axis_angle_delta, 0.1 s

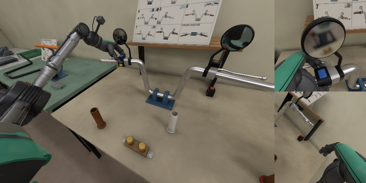R 403 -416 215, 43 17 -89, 83 32 46, 93, tips 15 -7 125, 24 100 125, 6 101 125, -10 40 66, -21 39 60. L 634 381 268, 7 -54 -84, -99 -17 2, 43, tips 14 -16 124, 23 -74 125, 5 -74 125, -10 -43 56, -22 -42 50. Base. Head 26 29. Camera 165 39 471, 69 38 -62, 43 -90 -8

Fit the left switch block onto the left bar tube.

right position: 0.0 0.1 0.0; thumb: 0.0 0.0 0.0; index: 0.0 0.0 0.0; middle: 0.0 0.1 0.0; ring: 0.0 0.0 -0.1; little: 0.0 0.0 0.0
left position: -0.1 0.2 0.0; rotation: -0.52 0.29 -0.80 0.3; gripper: 2.9; thumb: 0.0 -1.2 -0.2; index: -0.1 0.6 -0.1; middle: 0.0 0.6 -0.1; ring: -0.1 0.0 0.1; little: 0.0 0.0 0.0
base: 0.0 0.0 0.0
head: -0.1 0.0
